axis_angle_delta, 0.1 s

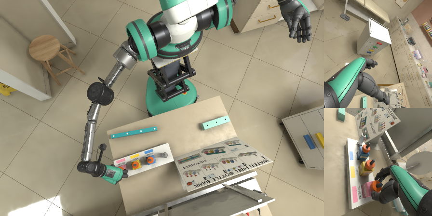R 503 -579 122, 1 0 -100, 76 65 1, 32, tips 15 23 124, 24 70 125, 7 70 126, -10 41 66, -21 39 59. L 384 316 544, 86 -39 -34, -22 -87 44, 96, tips 15 12 123, 21 -106 124, 4 -106 125, -13 -107 122, -28 -104 102. Base. Camera 543 -349 1110, -24 12 -96, 45 89 0

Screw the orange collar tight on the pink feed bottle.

right position: -0.1 -0.1 -0.2; rotation: -0.01 0.01 -1.00 18.2; gripper: 1.5; thumb: 0.0 0.4 0.0; index: 0.0 -0.3 0.0; middle: 0.0 -0.3 0.0; ring: 0.0 0.0 0.0; little: 0.0 0.0 0.0
left position: 0.0 0.0 0.0
base: 0.0 0.0 0.0
